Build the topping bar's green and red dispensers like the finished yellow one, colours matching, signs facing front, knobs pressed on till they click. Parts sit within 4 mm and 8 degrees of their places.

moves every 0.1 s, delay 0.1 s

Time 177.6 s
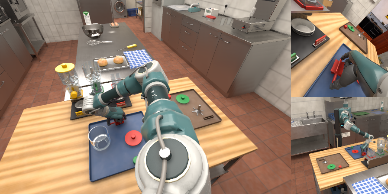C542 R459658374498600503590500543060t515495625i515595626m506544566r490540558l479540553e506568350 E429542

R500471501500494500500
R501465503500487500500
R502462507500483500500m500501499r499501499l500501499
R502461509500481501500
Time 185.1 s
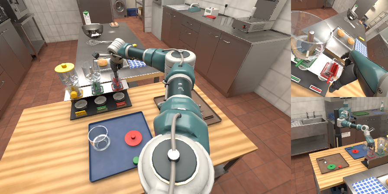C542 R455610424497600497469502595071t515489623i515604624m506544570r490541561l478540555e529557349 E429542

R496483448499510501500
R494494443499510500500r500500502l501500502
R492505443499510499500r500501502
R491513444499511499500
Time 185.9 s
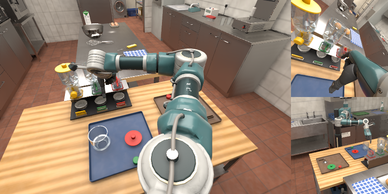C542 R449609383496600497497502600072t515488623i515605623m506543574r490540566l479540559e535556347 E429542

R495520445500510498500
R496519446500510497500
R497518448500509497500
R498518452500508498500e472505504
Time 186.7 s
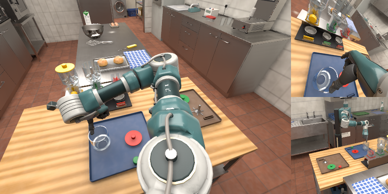C542 R446624344499600500520500598072t515488623i515605623m506543574r490540566l478540559e516561351 E429542

R500509489
hold
hold
hold
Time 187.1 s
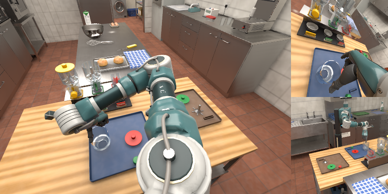C542 R446628339500600500521500598072t515488623i515605623m506543574r490540566l478540559e512563351 E429542

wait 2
R501499499
hold
R501499499
hold
R500499499
hold
Ri501500501m500500502
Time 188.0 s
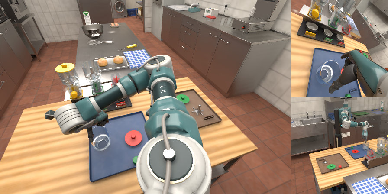C542 R446628340500600500521500598072t515488623i515605623m506543574r490540566l478540559e512563351 E429542

Ri504500501m499502516
Ri507500501m499515537
Ri507500501m500547547
Ri505500500m501559534
Rm501543513
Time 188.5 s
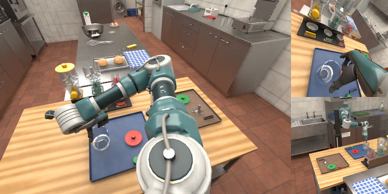C542 R446628340500600500521500598079t515488623i521606624m505558612r490540566l478540559e512563351 E429542

Rm501523501
hold
Rm500505500
R501500499
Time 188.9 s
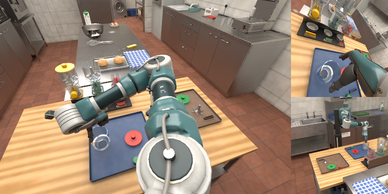C542 R446628340500600500521500598096t515488623i523602625m506605626r490540566l478540559e512563351 E429542

R499505498
R497511498
R496516498
R498518498
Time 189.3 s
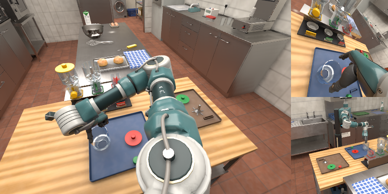C542 R445630340500600500521500598096t515488623i523602625m506606625r490540566l478540559e511563351 E429542

R500516498
R501513499t500507502i501500500m500498500
R501508499t500510502i501497500m500495500
Rt500509501i500497500
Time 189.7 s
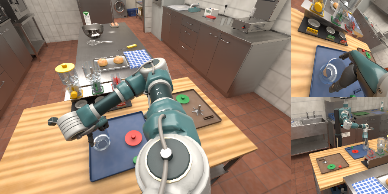C542 R444637340500600500521500598096t515489623i523602626m506606625r490540566l478540559e509566351 E429542

R500500498t500503500i500500499m500495500
R500500499t500499500i500505498m500495500
Rm500495500
Rm500495500
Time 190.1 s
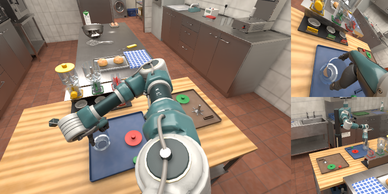C542 R444638340500600500521500598090t515494624i523598627m506599625r490540566l478540559e509566350 E429542

Rm500495500
Rm500495500
Rm500495500
R500500498t500509502i500501500m500497500r500500499
Rt501518503i500497501m500494500r500500497l501500498
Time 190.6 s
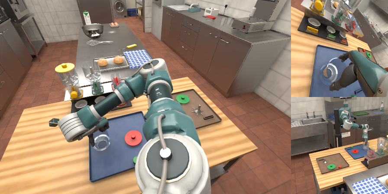C542 R444638340500600500521500598089t515492624i523599626m506593625r490540566l478540559e509566350 E429542

Rt501526502i500493501m500490499
R501499499t501523502m500488500r500500497l501500497
R501492500m500486499r500500497
R501483500t500519501m500485499r500500497l500500498
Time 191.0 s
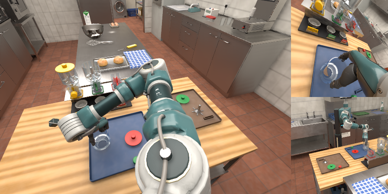C542 R444638340500600500521500598084t515498625i524597626m506596625r490540563l479540556e509566351 E429542

R500475506r500500497l500500498
R501471515501500500500r500500497l500500498
R501468527502501500500
R502466535t499519501r500501497l500501498
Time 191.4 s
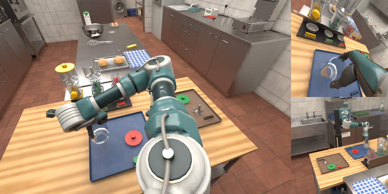C542 R444628344500600500521500598084t515498625i524597626m506595625r490540559l479540554e512563351 E429542

R503465540501501500500
R504465541502501501500
R505464541r500501499l500501499
R506464540
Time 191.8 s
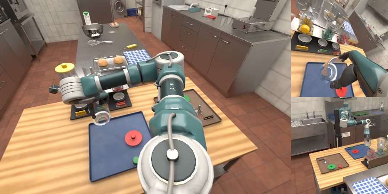C542 R446614361500600502522498597084t515498625i524597626m506595625r490541557l478541552e520559350 E429542

R508463540
R509463540502500500500r499501499
R510463540
R510464540
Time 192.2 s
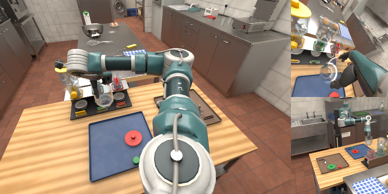C542 R449599379500600503522497597084t515498625i524597626m506595625r490542556l478541551e526556350 E429542

R510466542
R509470545500500500500
R508475547
R506481549500499500500
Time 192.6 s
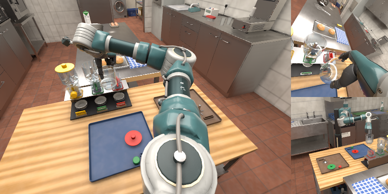C542 R453586397500600502522498597084t515498625i524597626m506595625r490542556l478542551e526555349 E429542

R504488548500499500500
R502494545500499500500
R501500539e480495501
R500503533501499500500e481495501
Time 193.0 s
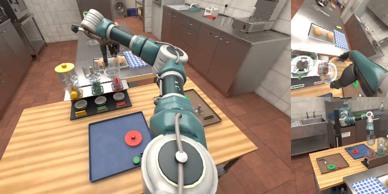C542 R454582417500600500521500598083t515498625i524597626m506595625r490542556l478542551e520554350 E429542

R500507524
R501511516500500500500
R500508507
R500503501
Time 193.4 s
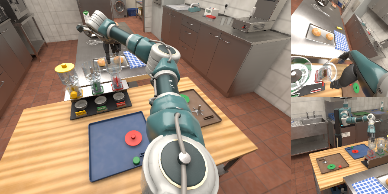C542 R455586427501600499521501598083t515498625i524597626m506595625r490542556l478542551e514553350 E429542

hold
hold
hold
hold
R501500498t498518502i499494502r500501500l500500499
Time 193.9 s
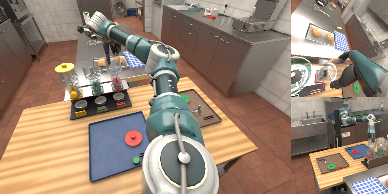C542 R454586427501600499521500598083t515498625i524597626m506595625r490542556l478542551e513553351 E429542

R502501497499500499500
R502503497498500498500
R501504497
R501505497
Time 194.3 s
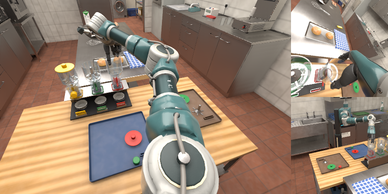C542 R455587427502600498521502598085t513497625i523598627m506595625r490543556l478542551e513553351 E429542

R501504498t501520501m501487499
R501498498
hold
hold
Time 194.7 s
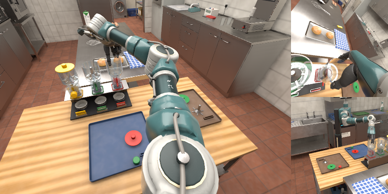C542 R455588427502600498521502598084t514497625i523598627m506595625r490543556l478542551e513554351 E429542

hold
hold
hold
R502495498t502519502
R502492498
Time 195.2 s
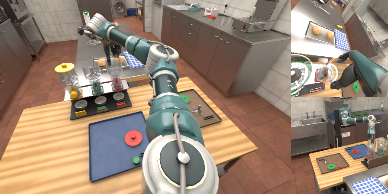C542 R455588427502600498521502598084t514497625i523598627m506595625r490543556l478542551e513554351 E429542

hold
hold
hold
hold
hold
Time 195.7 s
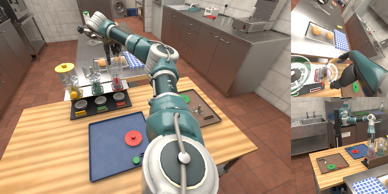C542 R455587427502600498521502598084t515497625i523598627m506594625r490543556l478542551e513553351 E429542

R501498497
hold
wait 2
R502499498501500501500
R502500498502500503500
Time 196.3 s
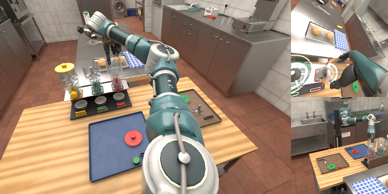C542 R455586427502600498521502598084t515497625i523598627m506594625r490543556l478542551e513553351 E429542

R502502498502500504500
R501504498
R500505498
R500505498
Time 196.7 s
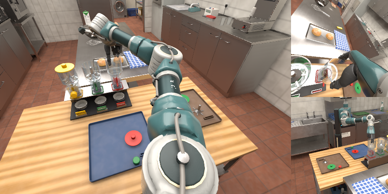C542 R455588427498600500521501598084t515497625i523598627m506595625r490543556l478542551e516554350 E429542

R501504498
R502504498
R501503498t499519502m500487500
hold
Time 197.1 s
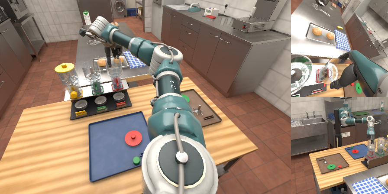C542 R455590427499600500520500598084t515497625i523598627m506594625r490543556l478542551e516554350 E429542

hold
hold
R501500498t500514502i499495501m500490500
Rt500505501i500498500m500497500
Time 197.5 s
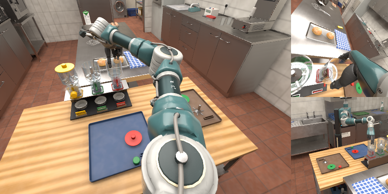C542 R455591427499600500521500598085t514497625i523598627m506595626r490543556l478542551e516555350 E429542

Rt500499500i500501500m500501500
Rt500499500i500502500m500501500
Rt500499500m500502500
R501498499t500499500m500502500
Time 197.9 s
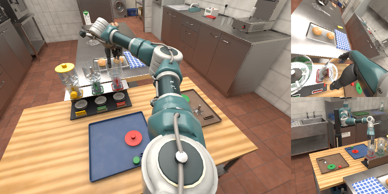C542 R455591427499600500521501598089t515494625i524599626m506596626r490543556l478542551e516555351 E429542

R501491498t500498500m500503500
R502482498i500506499m500498500r500497510l501498509
R509476496i500506498m500491500
R518477494m500489500
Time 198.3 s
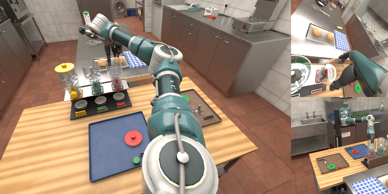C542 R455586427498600500521501598092t515492624i523601626m506597626r490541561l478540555e516554350 E429542

R533487491500502500500m500489500
R545499489500505500500m500488500
R552508488500507499500m500488500
R552512487500508499500m500488499
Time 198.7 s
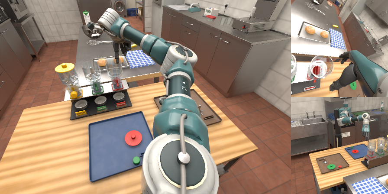C542 R470583424499600500525500597086t515492624i523604625m506582626r490540566l479539559e527554349 E429542

R551514487500508499500m500487499
R551516487500509499500t500504501i500496501m500500499
R551517487500509498500t501510502i500493502m500500499r500501498l500500499e537502484
R551517486500509498500t500505500i500494500m500497500r500501500l500499500e535503483
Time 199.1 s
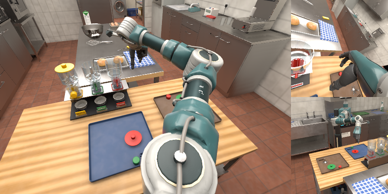C542 R491590419500600501537499593079t515494625i523602625m506572625r490540566l479539559e545555344 E429542

R551517486500510499500t500508500i500491500m500496501e534503482
R550517486501510499500t500507499i500491499m500497501r500500501e532501481
R549519486501511498500t500509499i500490499m500497500e529500480
R549520485501511498500t500509500i500489500e527500480
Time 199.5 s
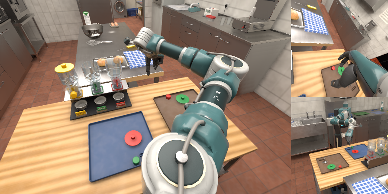C542 R512597414503600502549497587061t515504625i523590625m506569625r490541566l478539560e559556335 E429542

R548521485501511498500t500510500i500488500e525501480
R547522485501511499500t500512500i500487500e523501480
R547523486501512499500t500511500i500488500e519500482
R547524487501512498500t500511500i500488500e517501483
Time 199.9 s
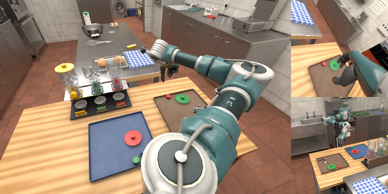C542 R532606408505600503563494577039t515517625i523575625m506566625r490541566l478539560e570556326 E429542

R546525488501512498500t500509500i500495500e515502484
R546525489501512498500t500505500i500496500e513503486
R546525490502513498500t500502499m500499500
R546526490502514498500t500506498i500496499m500496499r500500499l501501499
